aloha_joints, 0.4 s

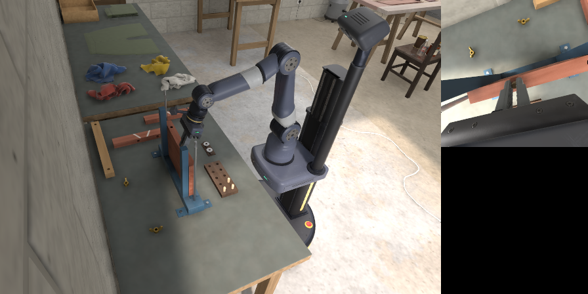R joints 0 20 83 -1 57 1, 556 -1 996, 35 -1 -94, -1 -100 0, 10. Torso joints 400. Base. Camera 841 846 1789, -35 -66 -67, -91 41 7
[-0.002, 0.348, 1.442, -0.010, 0.994, 0.017, 0.10, 0.400, 0.000, 0.000, 0.000]

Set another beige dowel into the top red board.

[-0.002, 0.347, 1.444, -0.011, 0.993, 0.018, 0.26, 0.400, 0.000, 0.000, 0.000]
